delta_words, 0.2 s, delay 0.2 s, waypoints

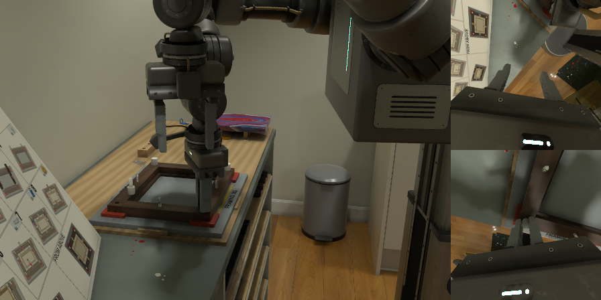R -39 412 896, 0 100 0, -32 0 95, 14. L -58 235 737, 0 100 0, 97 0 22, 62. Base. Camera 472, 0 32 95, 100 -1 0

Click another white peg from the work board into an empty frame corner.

R down 2 tipnear 1 open 12 L right 0 ccw 1
